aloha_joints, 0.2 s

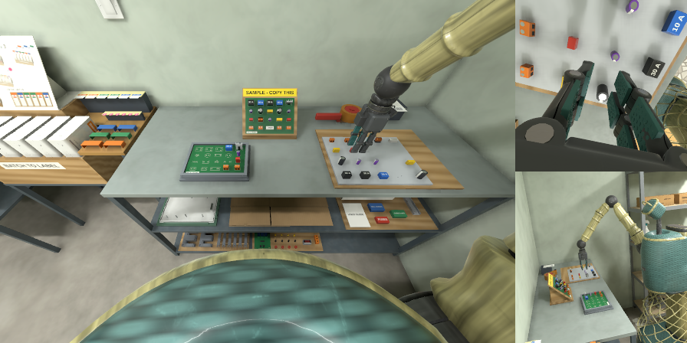R joints 157 21 -10 117 -24 -39 96, 616 -421 105, 0 0 -100, -100 8 0, 30. Torso joints 510. Base. Camera 128 -7 554, 65 -5 -76, -7 -100 0
[2.747, 0.360, -0.180, 2.041, -0.417, -0.676, 1.672, 0.27, 0.510, 0.000, 0.000, 0.000]

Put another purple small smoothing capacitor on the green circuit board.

[2.768, 0.407, -0.248, 2.019, -0.450, -0.693, 1.617, 0.27, 0.510, 0.000, 0.000, 0.000]
